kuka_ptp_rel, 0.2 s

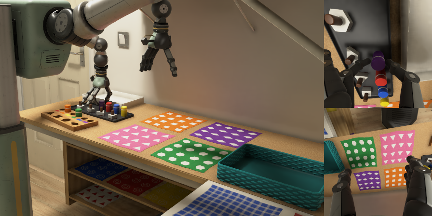R joints 161 64 -145 130 -84 28 54, 380 -363 1111, 0 1 -100, 1 100 1, 126, tips 0 -75 145, 23 74 147, 0 74 147, -23 74 147. L joints 91 29 -118 81 -63 5 -47, 580 207 829, 0 0 -100, 98 -18 0, 35, tips 0 27 145, 23 -102 129, 0 -25 147, -23 -100 131. Torso joints 761. Base. Camera -724 -1275 1373, 75 60 -28, 64 -77 3

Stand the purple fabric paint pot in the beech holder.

L: GRIP(15.0)
L: SET_thumb({thumb_x 0.0, thumb_y -2.8, thumb_z 0.0})
L: SET_middle({middle_x 0.0, middle_y 3.0, middle_z 0.0})
